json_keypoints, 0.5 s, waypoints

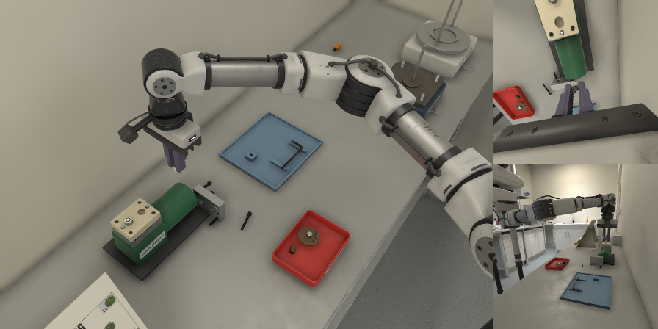R 834 92 161, -2 0 -100, 100 -7 -1, 12. Base. Camera 379 533 866, 36 -55 -75, -82 -57 3
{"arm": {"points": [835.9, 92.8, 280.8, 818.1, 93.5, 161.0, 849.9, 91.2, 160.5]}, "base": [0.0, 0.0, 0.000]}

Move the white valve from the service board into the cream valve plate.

{"arm": {"points": [839.5, 197.6, 270.1, 827.8, 198.0, 150.2, 848.1, 196.5, 150.0]}, "base": [-0.2, 0.1, 0.000]}
